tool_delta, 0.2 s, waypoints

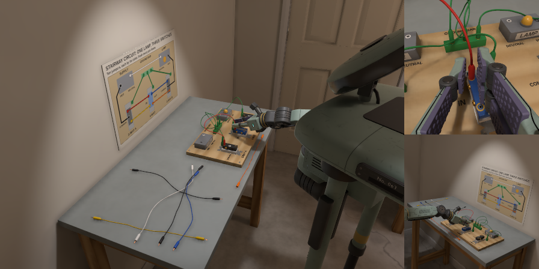R 143 745 1250, -70 45 56, 62 0 78, 14. Base. Camera 823, -1 54 84, 100 2 0

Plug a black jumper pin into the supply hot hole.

R500500498500500500500
